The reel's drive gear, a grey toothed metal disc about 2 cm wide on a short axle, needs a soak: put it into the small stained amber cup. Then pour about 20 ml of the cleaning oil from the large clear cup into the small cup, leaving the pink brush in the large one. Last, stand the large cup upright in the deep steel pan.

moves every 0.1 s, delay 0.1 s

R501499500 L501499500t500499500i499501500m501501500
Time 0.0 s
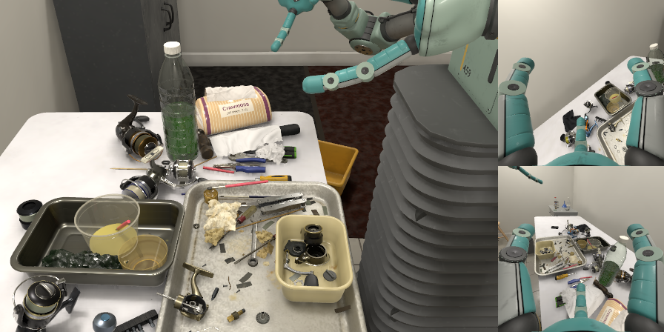C536 R511576497457507410419541542142t500418647i571541647m429541647e580619577 L514534370405507531531504595142t500582647i571459647m429459647e603573308

L498504500500500498500t500491500i492505500m508505500
L492512499500499495500t500488500i490506500m510506500
L486524498500498490500t500489500i490505500m510505500
L480534497500497487500t500492500i490505500m509505500
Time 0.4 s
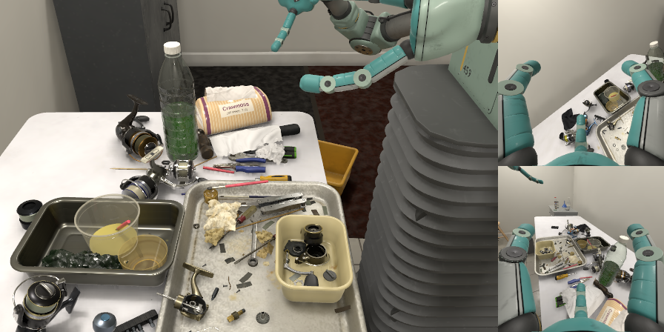C536 R511576497457507410419541542142t500418647i571541647m429541647e580619577 L513536370405510531531503595128t500572647i562464647m438464647e602573308

L477542496500496484500t500494500i490506500m510505500
L476547496500495482500t500495500i490506500m510506500
L477550496500495481500t500495500i491506500m509506500
L479552497500494480500t500493500i490506500m510506500
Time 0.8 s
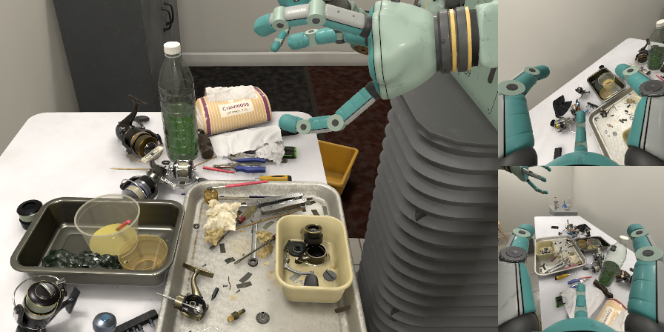C536 R511576497457507410419541542142t500418647i571541647m429541647e580619577 L503554369408531526526497597103t500563647i550471647m450471647e593577310

L481553497500494480500t500492500i490506500m510506500
L483553497499493480500t500492500i490506500m510506500
L486553497499493480500t500492500i490506500m510506500
L489552498499493480500t500491500i489506500m511506500
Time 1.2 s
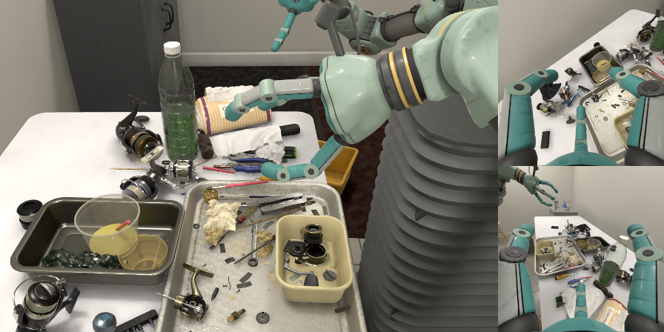C536 R511576497457507410419541542142t500418647i571541647m429541647e580619577 L498571367416550520518492598082t500555647i540477647m460477647e588580312

L493551498499493480500t500491500i489506500m511506500
L495550499498492481500t500489500i495503500m506503500
L498549499498492481500t500488500i495503500m505503500
L500547499498491481500t500488500m503502500
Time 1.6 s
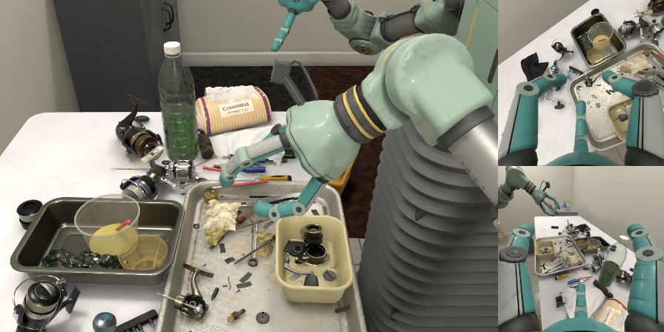C536 R511576497457507410419541542142t500418647i571541647m429541647e580619577 L495590366428569512508491599058t500543647i530483647m471483647e581582315

L503545498498491481500t500498499i497502499m503502499
L506544498498491481500t500490497i485508495m515508495
L508542499497491482500t500495500i499500500m501500500
L510539499497491482500t500489498i490506496m510506496
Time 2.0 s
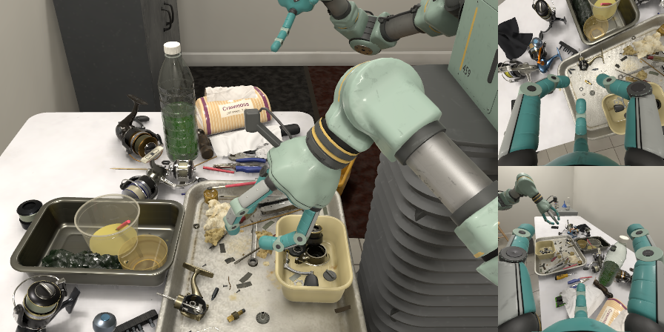C536 R511576497457507410419541542142t500418647i571541647m429541647e580619577 L496607366445584504495492600038t500532645i521488645m479488645e575584318

L511537499497491482500t500500501i506496502m494497502
L511537499498492481500
L509536499499494481500
L506534499500495483500m496498501
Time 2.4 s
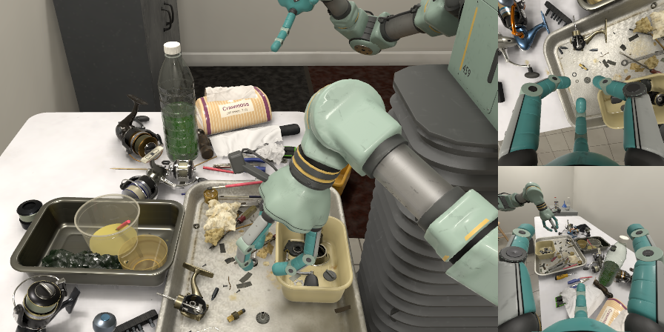C536 R511576497457507410419541542142t500418647i571541647m429541647e581619577 L500623365468595496483498599042t500530646i525485646m475486646e569586321

L503532498500497484500
L502531498501497485500i501500500
L500530499502499486500
L499530499503499486500e486513513
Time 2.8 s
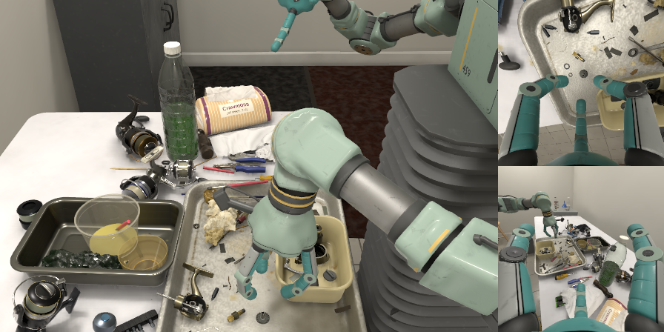C536 R511576497457507410419541542142t500418647i571541647m429541647e581619577 L501633364484599496480501598045t500530646i526485646m474485647e566588324

L497526499503500488500e487513513
L498522499503500490500
L499514500502500494500
hold
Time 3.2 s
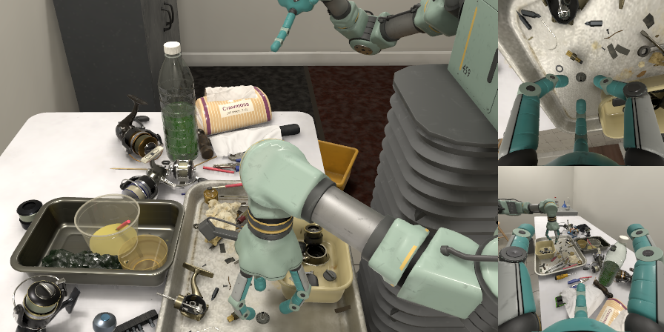C536 R511576497457507410419541542142t500418647i571541647m429541647e581619577 L501642364499600499479500598045t500530646i526485646m474485647e562592328

L501501500
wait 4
L501498500
L501497500
hold
hold
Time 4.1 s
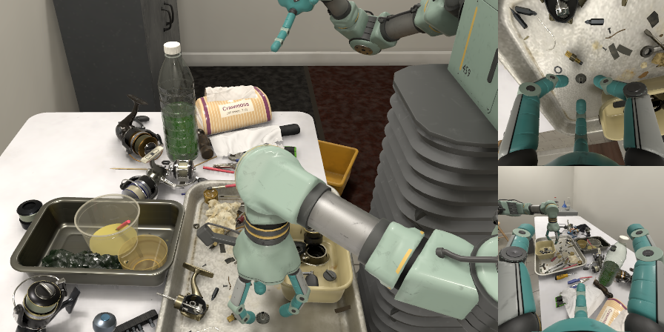C536 R511576497457507410419541542142t500418647i571541647m429541647e581619577 L501643364500600500479500598045t500530646i526485646m474485647e561593328

hold
L501499500t500496500i496502500m504502500
L501501500t500491500i493504500m507504500
L501503500t500497499i495503498m505503498
L500505500t500498500i498502500m503501500
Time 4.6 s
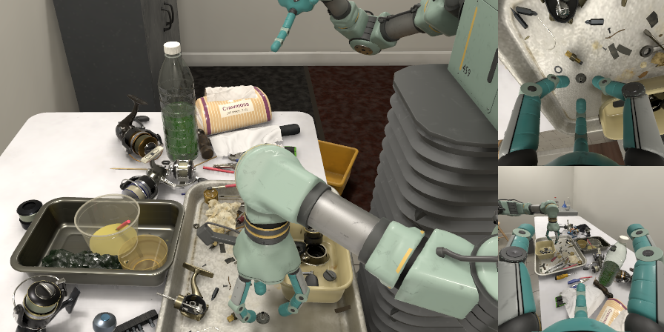C536 R511576497457507410419541542142t500418647i571541647m429541647e581619577 L501643364500600500479500598038t500527646i523486647m476487647e561593328

L500505501t500496500i497502500m504502500
L500505501t500497501m502501501
L500504501t500496500i497502500m503502500
L500504500i497501499m503502499
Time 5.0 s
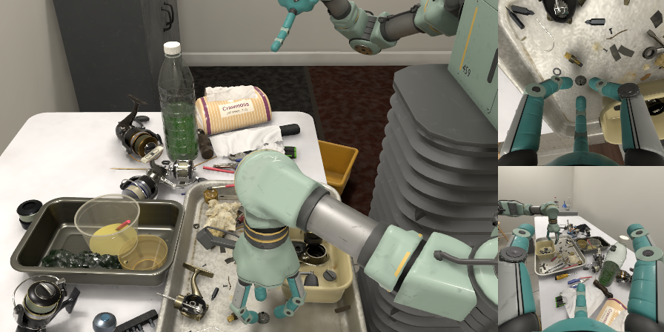C536 R511576497457507410419541542142t500418647i571541647m429541647e581619577 L501645364500600500479500598028t500522646i520489646m481489646e561594329

L500504500t500494498i492504497m508505497
L501505500t500498499i498501499m502501499
L501504500t500495498i495503498m505503498
L501504500t500500501i501500501m499500501
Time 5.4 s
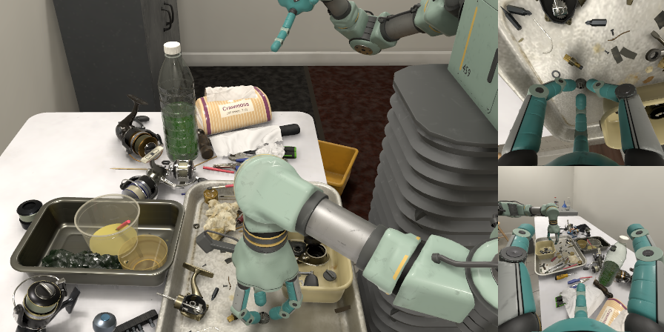C536 R511576497457507410419541542142t500418647i571541647m429541647e581619577 L500647364500600500479500598017t500518645i514492644m486492645e561595329

Lt500496499i496503498m505503498
L501502500t500503502i503498502m497498502
L501502500i503498502m496498502
L501502500
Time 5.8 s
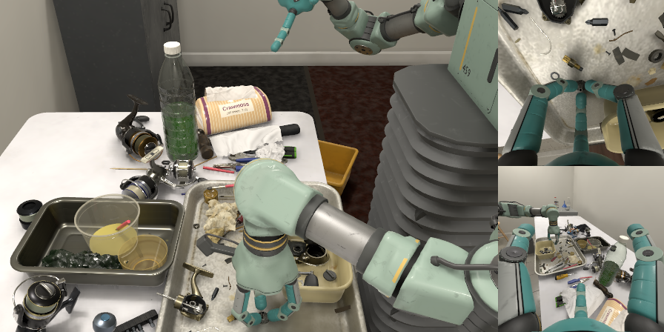C536 R511576497457507410419541542142t500418647i571541647m429541647e581619577 L500649364500600500479500598016t500517646i514492645m487493645e561596329

L501502500
L501499500
Lm499499500
Lt500502500
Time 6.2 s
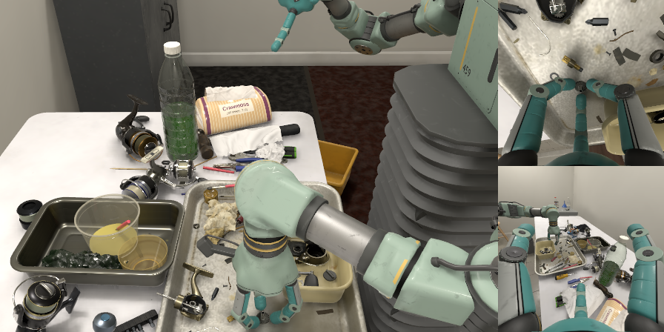C536 R511576497457507410419541542142t500418647i571541647m429541647e581619577 L500649364500600500479500598021t500518646i516491646m484491646e561596329

hold
hold
hold
L501497500i501500500
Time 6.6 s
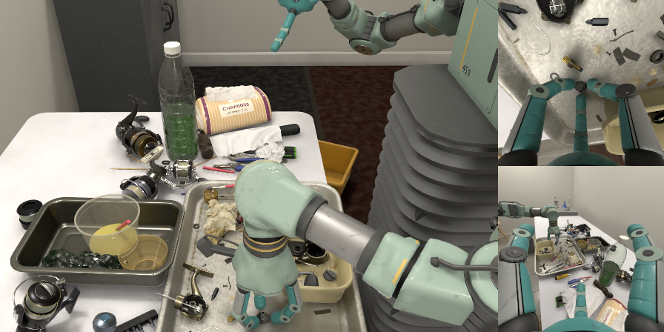C536 R511576497457507410419541542142t500418647i571541647m429541647e581619577 L500649364500600500479500598023t500520646i516491646m483490646e561596329

L501496500t500497500i497502500m503502500
Lt500496500i496502500m504502500
Lt500496500i496502500
Lt500496500i496502500m504502500
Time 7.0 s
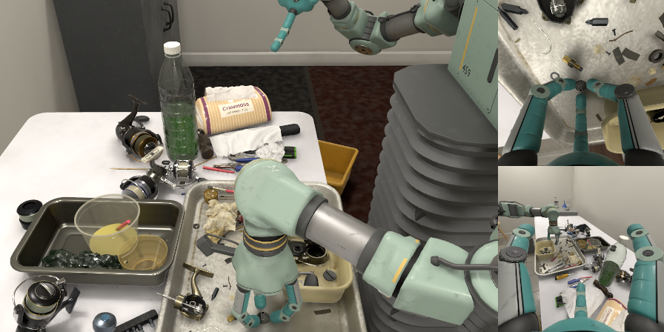C536 R511576497457507410419541542142t500418647i571541647m429541647e581619577 L500649364500600500479500598019t500518646i515492646m485491646e561595329

Lt500496500i496502500m504502500
Lt500496500i496502500m504502500
Lt500496500i496503500m504502500
Lt500496500i496503500m504502500
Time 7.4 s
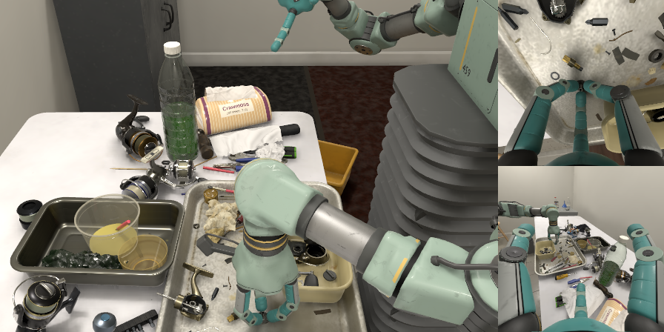C536 R511576497457507410419541542142t500418647i571541647m429541647e581619577 L500649364500600500479500598008t500512646i510494647m490494646e561595329

Lt500496500i496503500m504503500
Lt500499500i499500500m504503500
Lt500497498i495503497m505503497
Lt500493496i490506493m509506493
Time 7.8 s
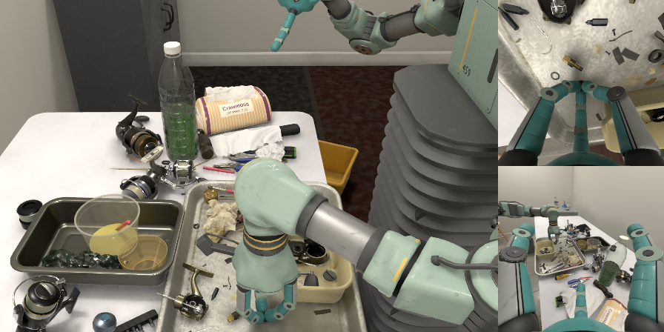C536 R511576497457507410419541542142t500418647i571541647m429541647e581619577 L500649364500600500479500598003t500510647i508496647m492495647e561595329

Lt500491495i487507492m511506492
Lt500493496i491505494m508505495
hold
Li492506495m507505496
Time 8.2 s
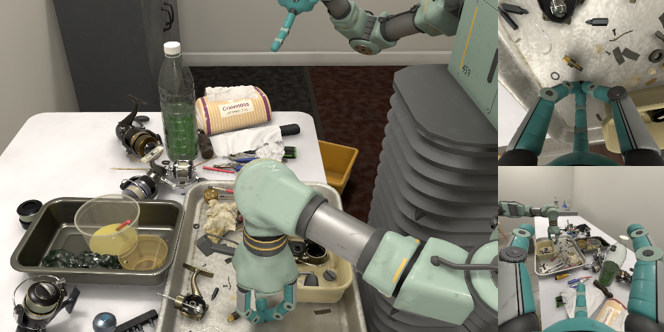C536 R511576497457507410419541542142t500418647i571541647m429541647e581619577 L500649364500600500479500598001t500510646i506496646m494496646e561595329

hold
hold
L501488500
L501477500t500492496m508506494
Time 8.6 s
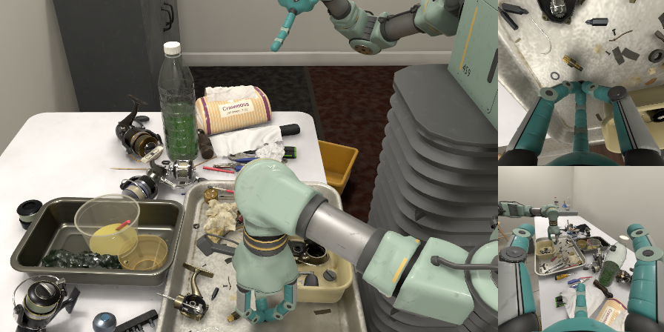C536 R511576497457507410419541542142t500418647i571541647m429541647e581619577 L500649364500600500479500598001t500510646i507496646m493496646e561595329

L501462500i491506494
L499455501501498500500i491507494m509506494
L493454504501493502500t500491496
L485461508501488503500
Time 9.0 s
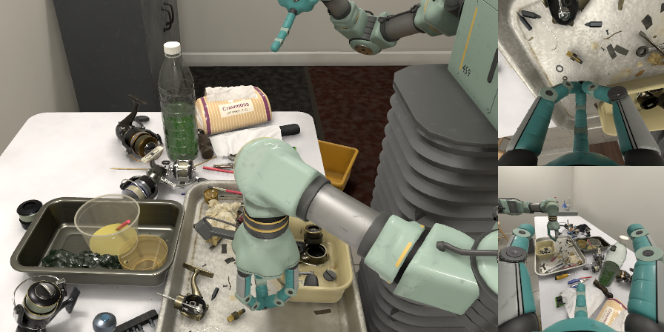C536 R511576497457507410419541542142t500418647i571541647m429541647e581619577 L500639364500600500479500598001t500510646i507496646m493496646e560590328

L478475512501483505500t500491495
L474487513501480505500i490507493m509507494e483496515
L473496513501478506500t500490495
L473498513502478507500
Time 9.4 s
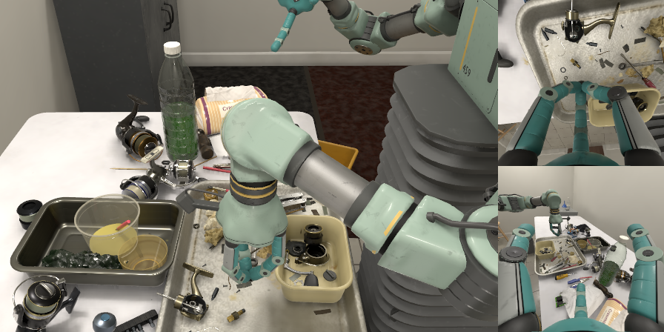C536 R511576497457507410419541542142t500418647i571541647m429541647e581619577 L493629368495600501462497593001t500510646i507497646m493496646e555585332

L474499514503478507500i489507493m510507494e484502516
L474498514503478507500e486500515
L474498513503478507500t500489494i489508493m511507493e485496515
L473498514504478507500e485497516
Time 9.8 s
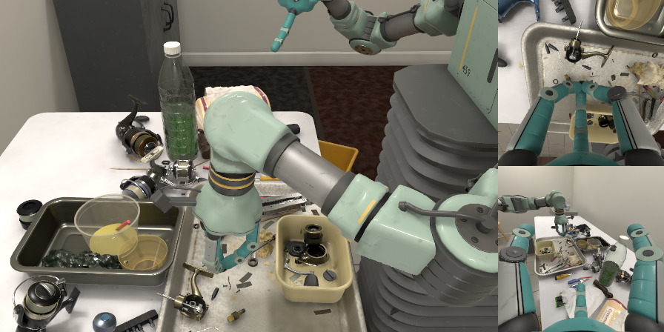C536 R511576497457507410419541542142t500418647i571541647m429541647e581619577 L484628372487599501439491579001t500510646i506497646m493496646e550585337

L473498513504478507500e486498516
L473498514505479507500e485500518
L473498513505479507500e486501518
L473498513506479507500e485500519
